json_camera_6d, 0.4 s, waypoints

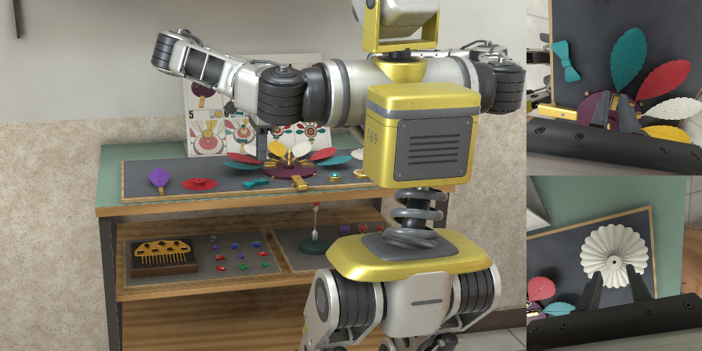R 314 -112 1780, -1 94 33, 98 -6 20, 38. L -5 -53 1634, -1 94 35, -20 -34 92, 15. Base. Camera 561, 1 -94 -34
{"right": {"position": [0.314, -0.112, 1.780], "rotation": [-0.209, -0.325, 0.922, 0.978, -0.063, 0.200], "gripper": 0.038}, "left": {"position": [-0.005, -0.053, 1.634], "rotation": [-0.980, 0.061, -0.191, -0.200, -0.341, 0.918], "gripper": 0.015}, "base": [0.000, 0.000, 0.000]}

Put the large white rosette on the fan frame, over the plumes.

{"right": {"position": [0.313, -0.105, 1.783], "rotation": [-0.218, -0.330, 0.918, 0.976, -0.064, 0.209], "gripper": 0.038}, "left": {"position": [-0.094, -0.041, 1.581], "rotation": [-0.980, 0.060, -0.190, -0.199, -0.331, 0.922], "gripper": 0.032}, "base": [0.000, 0.000, 0.000]}
